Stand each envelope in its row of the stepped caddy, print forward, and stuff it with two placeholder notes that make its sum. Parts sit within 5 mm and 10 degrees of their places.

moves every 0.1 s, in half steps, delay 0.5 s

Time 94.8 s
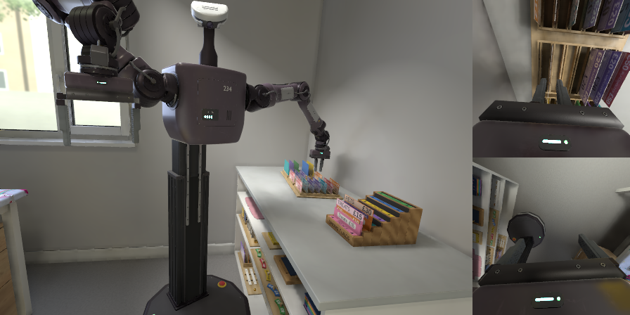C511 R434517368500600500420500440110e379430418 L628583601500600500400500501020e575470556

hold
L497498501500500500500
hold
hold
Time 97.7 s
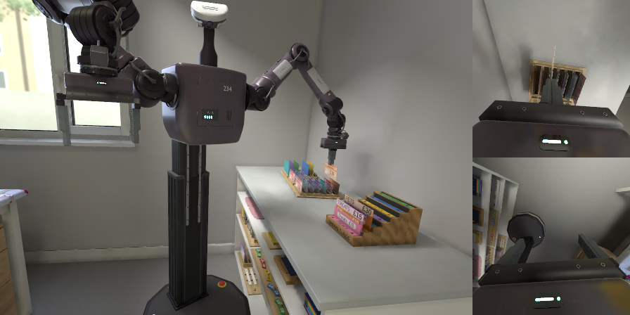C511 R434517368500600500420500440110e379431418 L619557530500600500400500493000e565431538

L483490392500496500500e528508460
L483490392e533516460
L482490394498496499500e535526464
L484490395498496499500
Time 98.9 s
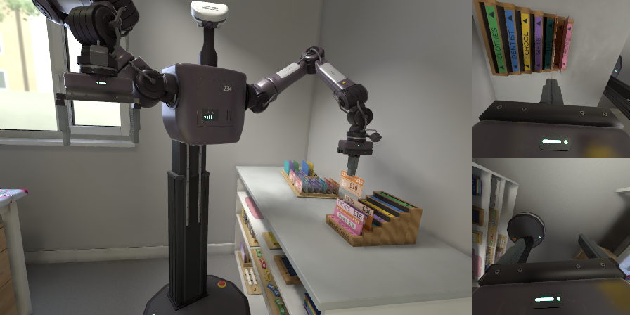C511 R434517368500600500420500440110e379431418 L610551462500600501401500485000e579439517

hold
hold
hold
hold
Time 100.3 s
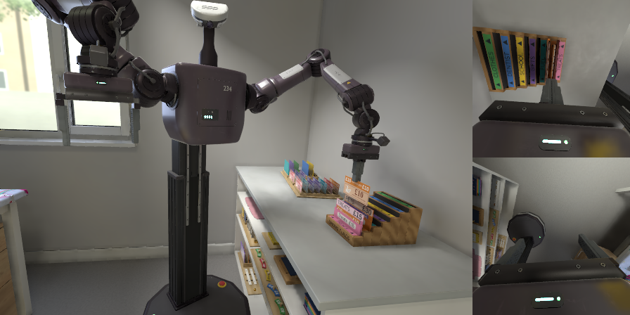C511 R434517368500600500420500440110e379430419 L609553451500600500401500485000e583443510

L509520504
L509512504
L507510503
L504514502
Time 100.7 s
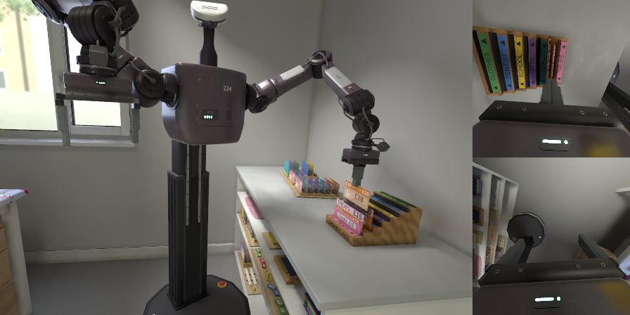C511 R434517368500600500420500440110e379430419 L610559451500600500401500485000e584445508

L499520502
L499522502
L497520501
L497514501
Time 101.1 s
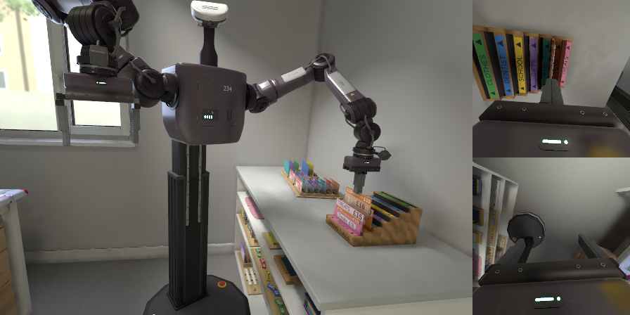C511 R434517368500600500420500440110e379430419 L612564451500600500401501485000e586448506

L497506501
hold
hold
hold
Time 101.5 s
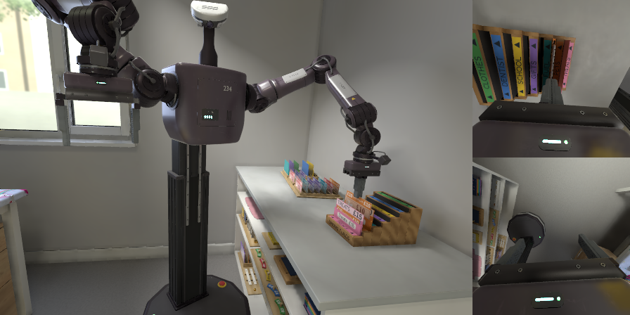C511 R434517368500600500420500440110e379430419 L612569451501600500401501485000e587451504

L499500502500498500520
hold
L499498502500500500500
hold
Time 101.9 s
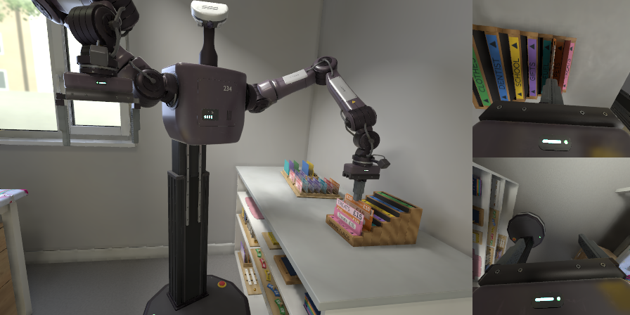C511 R434517368500600500420500440110e379430419 L612571451501600500401501485000e587452504

hold
hold
hold
hold
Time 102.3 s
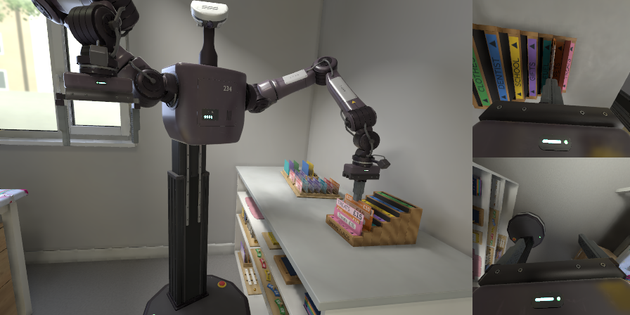C511 R434517368500600500420500440110e379430419 L612571451500600500401501484000e587452504

hold
hold
L501490512
L502482523
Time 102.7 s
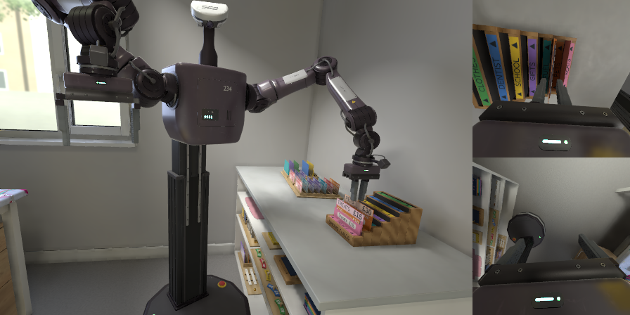C511 R434517368500600500420500440110e379430419 L612571451500600500401501484020e587452504

L504484538
L506488543500502500500
L504492538500512500500
L505496527500524500500
L503498521500534500500
L502498523500536500500
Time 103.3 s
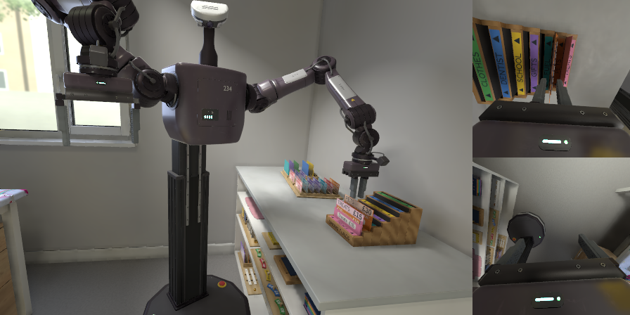C511 R434517367500600500420500440110e379430419 L613568455501600500401501484020e587450508

L503496526500538500500
L503496530500538500500
L504498538500538500500e491486509
L504498542500538500500e490486511
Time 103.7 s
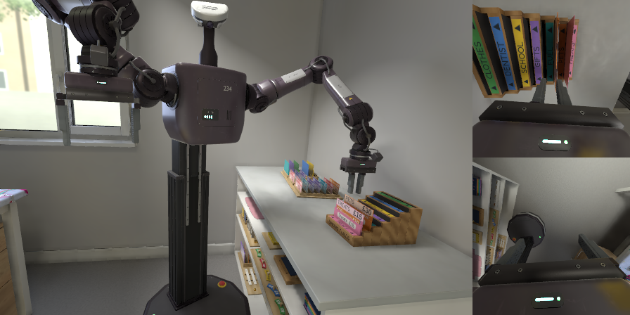C511 R434517368500600500420500440110e379430419 L614568461500600500400500497020e586449513

L505498545500538500500e490488515
L506498547500536500500e491488518
L507500550500536500500e490488515
L507500550500538500500
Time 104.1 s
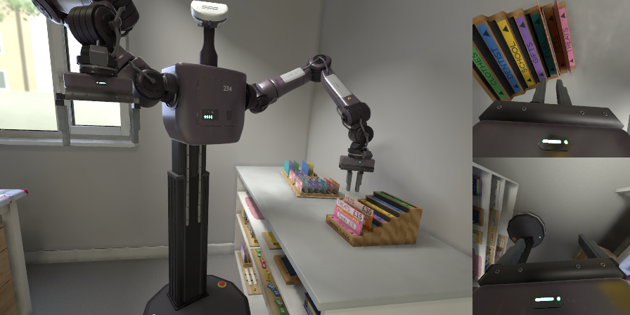C511 R434517368500600500420500440110e379430419 L615567467500600500403500526020e585447516

L507498550500538500500
L507498550501538498500
L507498550501538498500
L507498550500538500500
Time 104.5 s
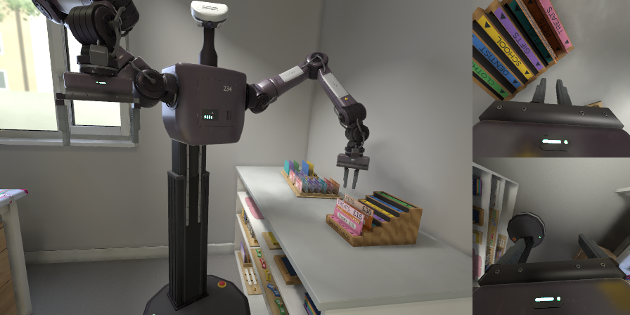C511 R434517368500600500420500440110e379430419 L617567478500600500417500555020e582443520

L508498548500538500500
L508500548500538500500
L505498549500538500500e492488498
L507498550500538500500e493488497
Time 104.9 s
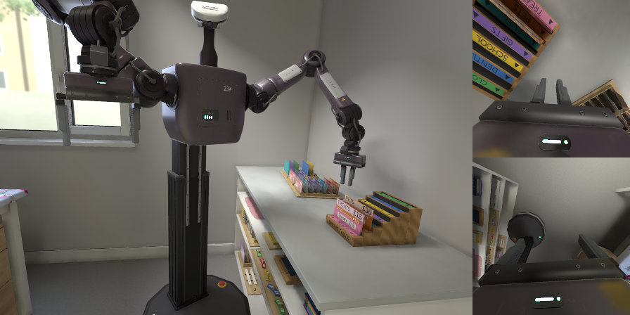C511 R434517368500600500420500440110e379431419 L618567488501600500433500575020e580441523

L507498550500538500500e495490497
L507500550498538499500e495494497
L505498549498538499500
L505498549500536500500
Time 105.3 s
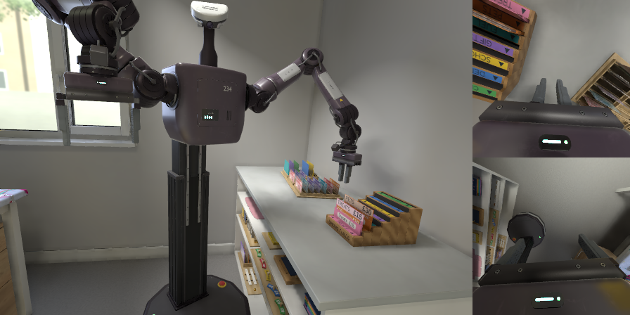C511 R434517368500600500420500440110e379431418 L620567498500600500458500591020e577439525

L508498548501536498500
L507500550501538498500
L505498549500538500500
L505498549500538500500
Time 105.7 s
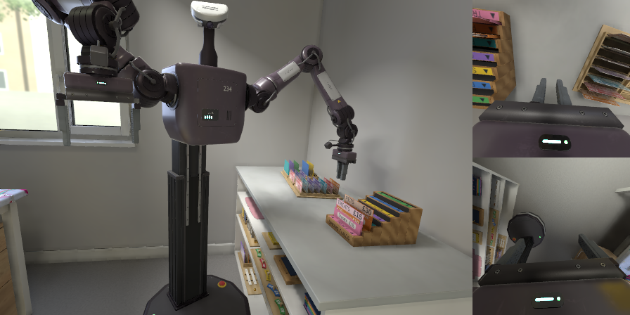C511 R434517368500600500420500440110e379431418 L622568509500600499486501599020e576437524

L507498550500538500500
L507498550500538500500
L505500549500538500500
L505500549501538498500
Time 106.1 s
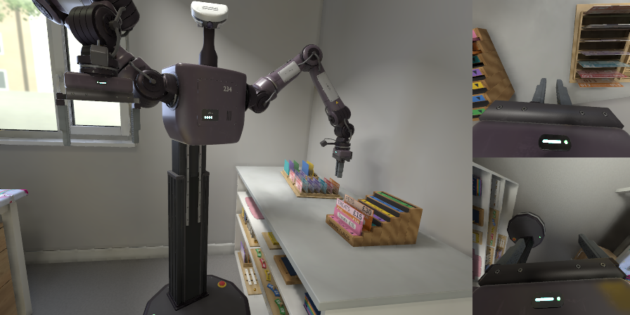C511 R434517368500600500420500440110e379431418 L623567521500600499518501598020e575436524

L505498549501538498500
L505498549500536500500
L507500550500536500500
L507500550500538500500
